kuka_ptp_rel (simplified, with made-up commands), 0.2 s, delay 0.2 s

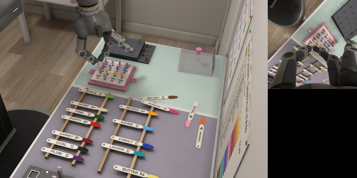R joints -16 20 -13 130 8 32 -62, 474 47 99, 6 6 -100, 72 69 8, 3, tips 0 -15 176, 30 115 165, 0 11 178, -30 113 166. Torso joints 758. Base. Camera 799 -741 739, -18 71 -68, 96 26 3

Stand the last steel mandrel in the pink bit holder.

PTP_REL {A1 0.80, A2 1.26, A3 0.57, A4 0.07, A5 1.54, A6 -1.46, A7 -1.02}
GRIP(0.4)
